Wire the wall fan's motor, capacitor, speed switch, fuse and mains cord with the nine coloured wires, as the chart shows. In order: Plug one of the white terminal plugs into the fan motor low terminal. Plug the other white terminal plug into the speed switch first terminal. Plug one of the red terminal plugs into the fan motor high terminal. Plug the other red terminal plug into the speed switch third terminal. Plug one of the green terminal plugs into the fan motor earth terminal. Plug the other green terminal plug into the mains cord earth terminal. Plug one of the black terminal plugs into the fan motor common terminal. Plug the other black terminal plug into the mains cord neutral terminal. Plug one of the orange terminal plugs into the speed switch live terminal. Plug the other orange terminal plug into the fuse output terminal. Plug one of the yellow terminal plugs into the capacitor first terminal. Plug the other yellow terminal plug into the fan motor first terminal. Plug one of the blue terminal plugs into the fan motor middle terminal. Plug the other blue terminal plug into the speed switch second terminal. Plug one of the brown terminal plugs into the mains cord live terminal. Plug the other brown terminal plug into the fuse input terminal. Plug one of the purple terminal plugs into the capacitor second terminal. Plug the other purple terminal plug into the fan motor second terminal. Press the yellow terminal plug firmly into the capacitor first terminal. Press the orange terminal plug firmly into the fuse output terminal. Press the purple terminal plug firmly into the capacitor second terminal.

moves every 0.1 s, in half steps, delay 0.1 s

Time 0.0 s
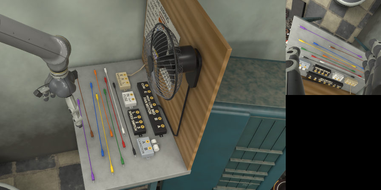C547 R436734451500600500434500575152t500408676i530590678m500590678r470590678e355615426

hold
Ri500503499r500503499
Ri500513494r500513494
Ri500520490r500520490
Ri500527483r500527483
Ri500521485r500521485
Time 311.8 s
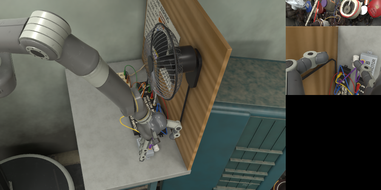C547 R537759436558581503420558483121t500477658i530625657m500621660r470566678e442623413

R495496485
R497498488r500501500
hold
hold
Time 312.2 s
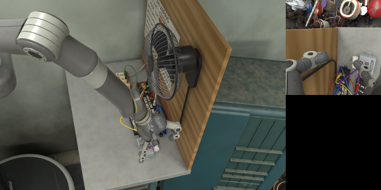C547 R536759434558581503420558483121t500477658i530625657m500621660r470565678e441623412

hold
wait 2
R499498494
R499498492
R497498488
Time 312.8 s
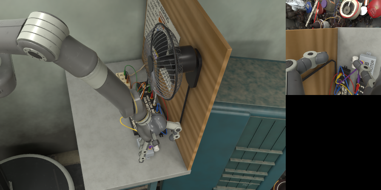C547 R536759434558581503420558483121t500477658i530625657m500621660r470565678e441623412

R496496484
hold
R497498486
hold
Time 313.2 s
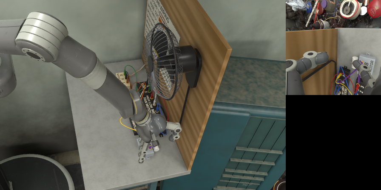C547 R536759433558581503420558484121t500477658i530625657m500621660r470564679e441623411

hold
hold
hold
hold
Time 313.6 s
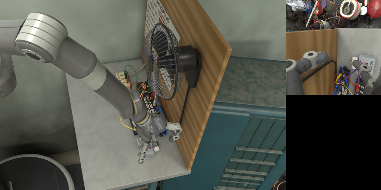C547 R536759433558581503420558484121t500477658i530625657m500621660r470564679e440623411

hold
R497496488
R498496484
R496496480
R496496478
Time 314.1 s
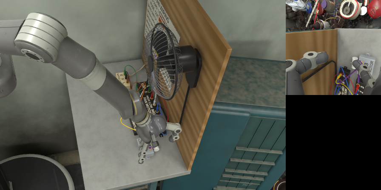C547 R536759432559581503420558484121t500477657i530625657m500621660r470563679e440623410

R496494478
R496494478
hold
hold
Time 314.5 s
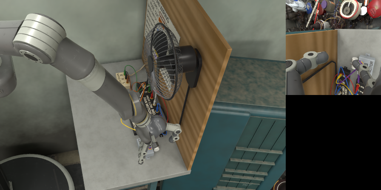C547 R536758432559581504420559485121t500478658i530625657m500621660r470562679e439623410

hold
hold
R494496477
R494496475
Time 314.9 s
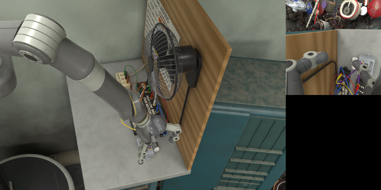C547 R536758431559581503420559485121t500477658i530625657m500621660r470562679e439623409

R495494471
R495494469
R494494477
R496498496
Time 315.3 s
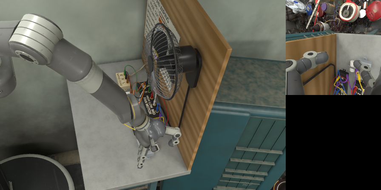C547 R535757426558581503420558483121t500477658i530625657m500621660r470566678e438622408

R500500502
R500502502
hold
hold
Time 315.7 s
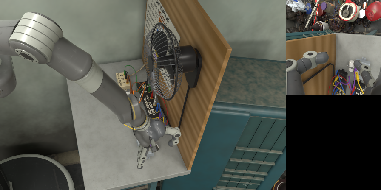C547 R535757426558581503420558482121t500477658i530625657m500621660r470566678e438621409

hold
R492496497496496502500t500495500m500472517r500523497
R485494493492492503500t500494499m500457518r500558479
R473488491487490505500t500495500m500463514r500553479
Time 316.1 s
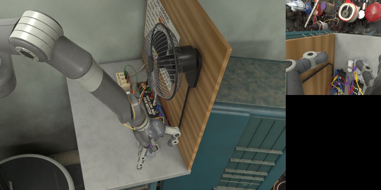C547 R533757426557582502420556478100t500475657i530625657m500598674r470593675e438619410

R461484490486488505500t500500501m500479504r500532482
R453484492483486506500t500499500m500486501
R450488497483486506500m500487501
R455492514481484506500m500488500
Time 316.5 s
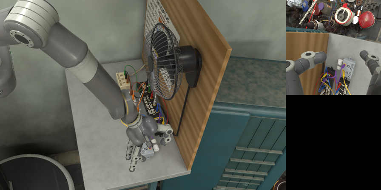C547 R523754424554584498421549463076t500473658i530625657m500571678r470624657e435611415

R455498526479482506500t500499500m500488500
R458502538479480506500t500499500m500489500
R460506544479480506500t500494503m500488500
R461506547480480504500t500486508m500488500
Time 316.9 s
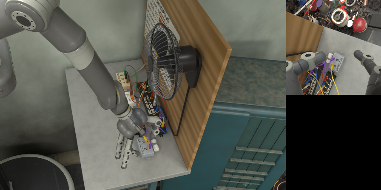C547 R514754432551586493427539445064t500470659i530625657m500557678r470624657e436606425

R461508547478478504500m500488498
R464508545478478502500t500491506m500488492
R466510543480480500500m500488487
R474514542480478500500m500488485
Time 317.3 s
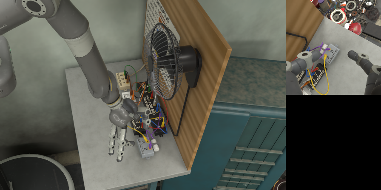C547 R506756442552585488437528428059t500458667i530625657m500540670r470624657e439604435

R485518537480478500500t500499501m500489490
R493522535480480498500m500490495
R497524534480480496500m500491499
R499526530482480496500t500502499m500497499
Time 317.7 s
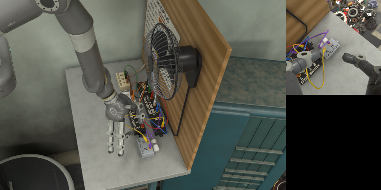C547 R504760449556582484451517415047t500457668i530625657m500527661r470624657e444608444

R499524530482482496500t500510495i500497503m500491496r500496504
R499524532484484495500t500506493i500500499m500495500r500501500
R499524532484484495500t500511492i500500499
R500524526486486495500t500509495i500502498m500499502r500501499
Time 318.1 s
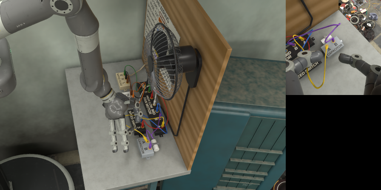C547 R504766456560578482463507407032t500466660i530623658m500521660r470624657e450615452

R500520524488488495500t500508497
R500514518490490495500t500506499m500499500
R499508512492492495500t500504500
Rt500504500
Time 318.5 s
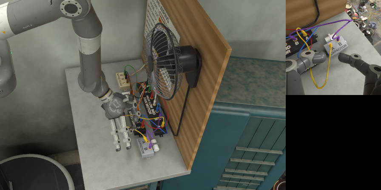C547 R504769460565574481471501404023t500474658i530625656m500520660r470623659e453620457

R498502502498498498500t500501499i500499501m500497498
Rt500505497i500495505m500489495r500499501
R500500500500500500500t500502500i500500501m500501500r500502498
Rt500503499i500499501m500497499r500501499
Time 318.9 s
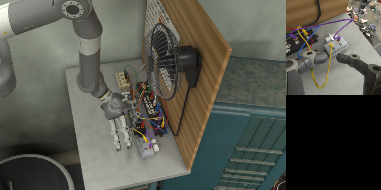C547 R504769460565573481472500404014t500477657i530623659m500514657r470622659e453621457

Rt500500501i500502498m500506502r500503497
Rm500504502
R502504500i500503497r500504496
R506512501
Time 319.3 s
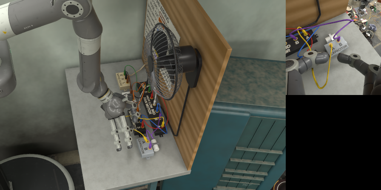C547 R504769460565573481472500404019t500478657i530622659m500520660r470622660e453621457

R512520499r500504496
R518528498
R520534498r500503497
R520534498
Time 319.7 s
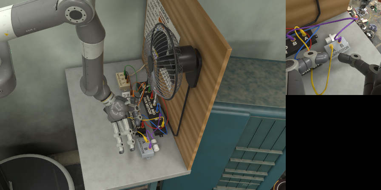C547 R508775460565573481472500404019t500478657i530622659m500520660r470622660e456627457

R520532498
R518530498
R516524498r500503497
R514522497
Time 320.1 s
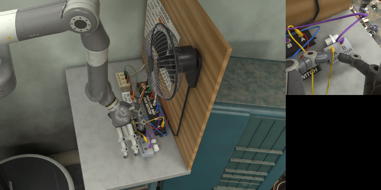C547 R512782459565573481472500404019t500477658i530622659m500520660r470621661e458634457

R513520495
R513520495r500503497
R512516497
R508514497r500503497
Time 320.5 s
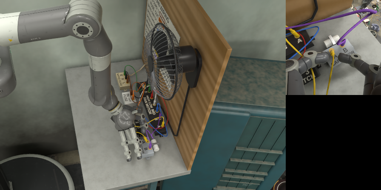C547 R515786458565573481472500404019t500477658i530622659m500520660r470619662e460638457

R504508498r500503497
Rr500503497
R502500500r500503497
Rr500503497
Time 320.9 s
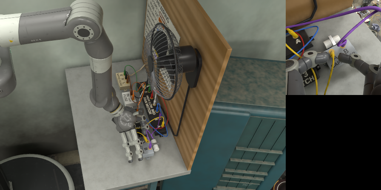C547 R515787458565573481472500404019t500477658i530622659m500520660r470617664e460639457

Rr500504496
Rt500505500i500503497m500495500r500509492
Rr500509492
Rm500495500
Rt500503501i500503497m500495500
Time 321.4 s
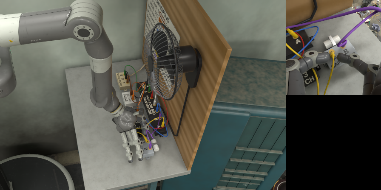C547 R515787458565573481472500404012t500481658i530622660m500516660r470619662e460639457

Rt500503501m500495500
Rt500503500m500495500
Rt500504500m500495500
Rt500502500m500499500
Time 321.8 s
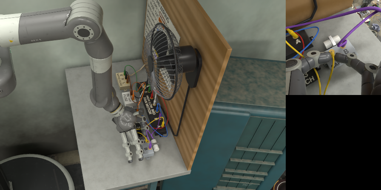C547 R515787458565573481472500404003t500484659i530621660m500511661r470620661e460639457

Rt500506496i500502498m500490494r500503497
Rt500511492i500498501m500482488r500499500
Rt500515490i500495504m500476484r500496503
Ri500493505m500476484r500495504
Ri500495504r500496503
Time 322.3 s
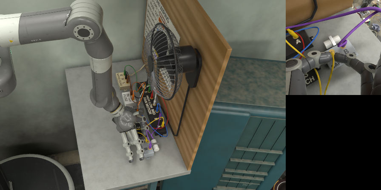C547 R515787458565573481472500404003t500485659i530614666m500511661r470613667e460639457

Rt500516490i500497502r500497502
hold
R500500500500500502500
R504500498501500508500i500501499m500475483r500501499
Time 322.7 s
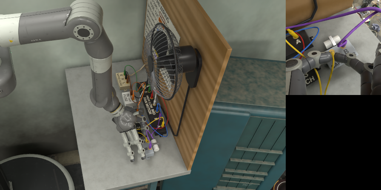C547 R515787458565573481472500404003t500485659i530606671m500511661r470607671e460639457

R508498499503500512500
R514498497505500514500
R518498498504500516500
R520498496504500516500
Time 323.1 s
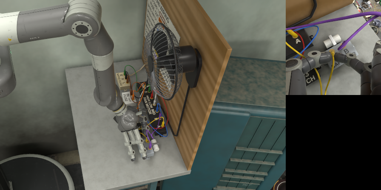C547 R516787458558580483472500404003t500485659i530603673m500511661r470604673e459635457

R522498498505500514500
R522500498503500510500
R520504498
R516508500500500502500
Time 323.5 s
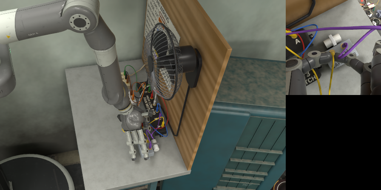C547 R519786458550585485472500404003t500485659i530603673m500511661r470603673e458633459

R500514502
R498516502
R498518502
R498522500
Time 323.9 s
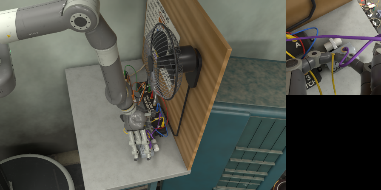C547 R520787458550586485472500404003t500485659i530603673m500511661r470603673e458633459

R498522500
R500518500
R502518500
hold
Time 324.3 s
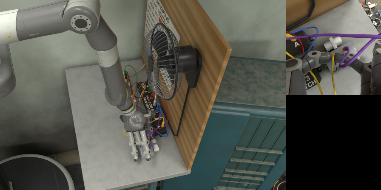C547 R520788458550586485472500404003t500485658i530603673m500511660r470603673e459634459

hold
R500512500
R500506500
R500502500
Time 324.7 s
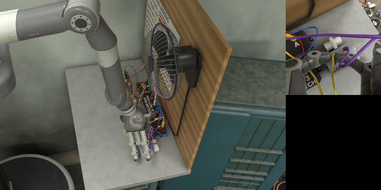C547 R519788458549586485472500404003t500485659i530603673m500511661r470603673e458634459

R500500500
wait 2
Rt500514491i500504498m500478485r500504498
Rt500506495i500513491m500490492r500508495
R502498500t500496499i500519486m500504498r500515489
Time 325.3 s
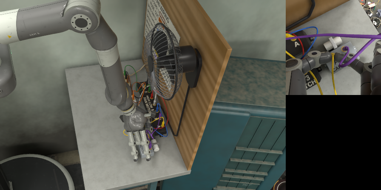C547 R519788458549586485472500404003t500485659i530607671m500511661r470607671e458634459

Rt500493500i500513490m500509499r500511492
Rt500492500i500508494m500511500r500507494
Ri500506495m500507501r500508493
Rt500498500r500508493
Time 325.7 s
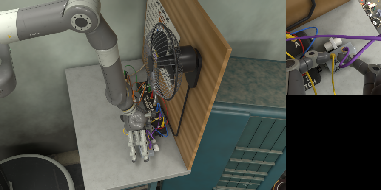C547 R520788458549586485472500404019t500478658i530622660m500520660r470618662e458633459

Ri500503497
hold
Ri500502498
R496498502500500498500i500504497
R492492503499500494500
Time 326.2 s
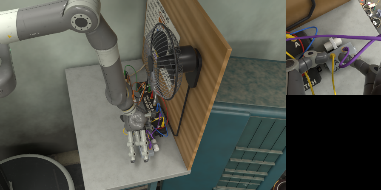C547 R520787458549586485472500404020t500478658i530622659m500520660r470624657e458633459

R488484503497500488500i500502498
R481478506496500484500
R473474508494500481500
R469470509494500479500
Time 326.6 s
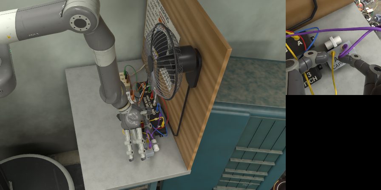C547 R516783459557580483472500404020t500478658i530625657m500520660r470625657e458631457

R467466511496500482500
R465464509496500484500
R467460509495500487500
R469458509497500492500
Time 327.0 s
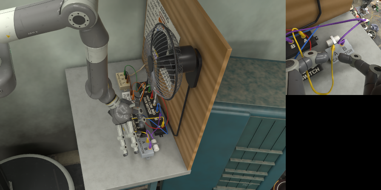C547 R509775461567572481472500404020t500478658i530625657m500520660r470625657e456628459

R471460509
R473462508
R477468506
R481476506
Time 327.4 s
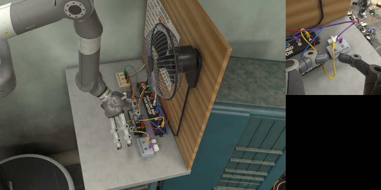C547 R503766463569570480472500404020t500478658i530625657m500520660r470625657e453620460

R489486505
R496494502
hold
hold
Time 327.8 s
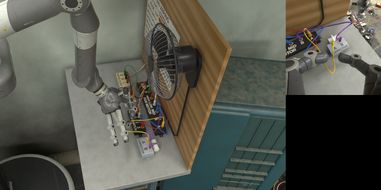C547 R501764463569570480472500404020t500478658i530625657m500520660r470625657e451618461

R492496503492498503500
R479492508484496504500
R462488515479494506500
R448484519477492508500
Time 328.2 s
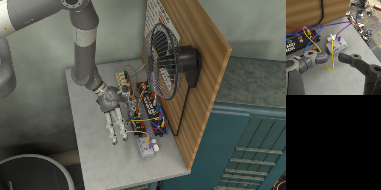C547 R498763465568570476475492404020t500478658i530625657m500520660r470625657e450616468

R441484531477490506500
R438490542482490504500
R440500557486488503500
R445508567490488499500
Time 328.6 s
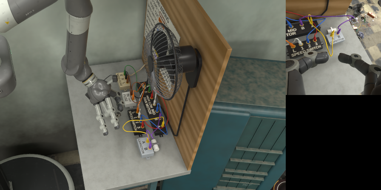C547 R485760472567569472483477404020t500478658i530625657m500520660r470625657e446615482

R451514570498488496500
R457516570505488490500e501536554
R463520571511488487500
R472524568517488486500
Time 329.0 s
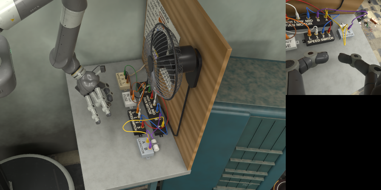C547 R474763488573565478491477403020t500478658i530625657m500520660r470625657e446623495

R478524564522488484500
R481522556522490482500
R486518541522492482500
R492512525518494484500
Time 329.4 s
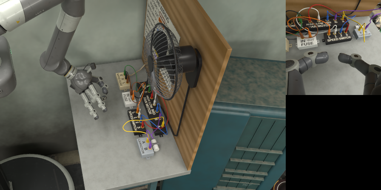C547 R470767502581558494497493400020t500478658i530625657m500520660r470625657e446636505

R497506510511496491500e505532509
Re504512498
R500500498
hold
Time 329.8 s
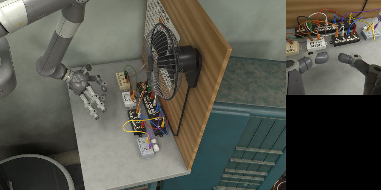C547 R469768504585553500499500400020t500478658i530625657m500520660r470625657e447639507

R500500500500500502500
R502496498507510513500
R502494498512520525500
R502490500515524536500
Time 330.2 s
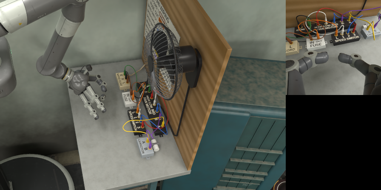C547 R469768504581559497494503400020t500478658i530625657m500520660r470625657e447633501

R502488500519528538500
R504486500521532538500
R504486500518536540500e487426420
R502484500518538540500
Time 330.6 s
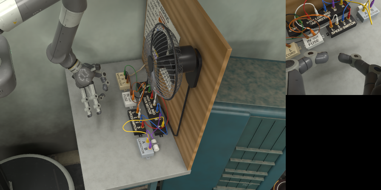C547 R469766503561579490469512406020t500478658i530625657m500520660r470625657e446616485

R502482500521542536500
R504482500521544534500
R506484501519544532500e488468455
R506484501519546528500e495480451
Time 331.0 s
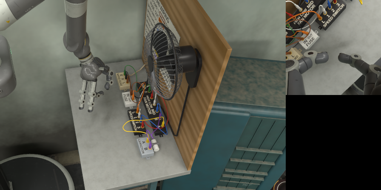C547 R469763503534593487437512423020t500478658i530625657m500520660r470625657e442606474

R508484499520548526500e501488446
R508484497520548522500e506496438
R510486499522550518500
R510488497523550516500
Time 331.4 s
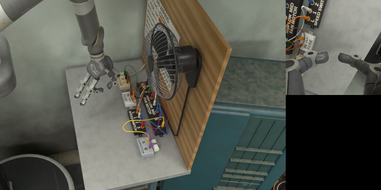C547 R470760503514599493412509453020t500478658i530625657m500520660r470625657e443605462

R512488497523550514500
R512492497525550510500
R514494497528550505500
R514496497530548503500
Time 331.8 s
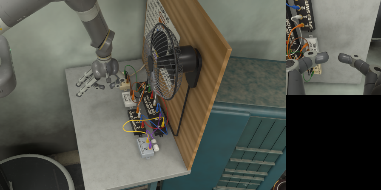C547 R473758503505600508401506491020t500478658i530625657m500520660r470625657e443605451

R516498498530546499500
R518502500532544497500
R520506502535540495500
R520508504537536491500
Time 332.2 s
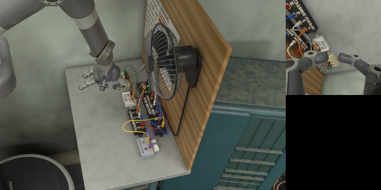C547 R477757504512595528404504528020t500478658i530625657m500520660r470625657e442604446

R522510506535534489500
R527512509529528491500
R531518509523518492500
R543524512513508495500
